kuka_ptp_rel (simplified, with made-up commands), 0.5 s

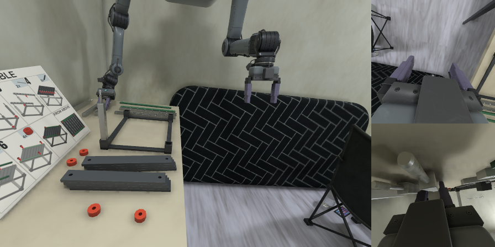R joints -41 24 -17 51 23 39 -142, 53 -435 18, 78 1 -62, -1 100 0, 31. L joints -17 4 7 114 -12 -86 7, 373 312 236, 20 10 -97, 1 -99 -10, 94. Torso joints 693. Base. Camera 992 -23 381, -91 8 -40, 4 99 12

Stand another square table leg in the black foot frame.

R: PTP_REL {A1 -0.07, A2 -0.06, A3 0.13, A4 -0.10, A5 0.15, A6 0.35, A7 0.05}
R: GRIP(38.8)
